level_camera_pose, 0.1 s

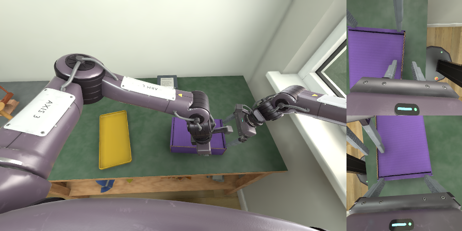R 243 598 333, -49 87 3, 7 1 100, 110. L 137 597 258, 26 96 4, -6 6 -100, 40. Base. Head 6 54. Camera 679, 0 81 58, 100 0 0
R561650333451587503507501600110 L534649314526596504494506400040 B500500500 E500500

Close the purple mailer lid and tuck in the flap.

R561653333453588503508500600110 L534646315526596502494504400040
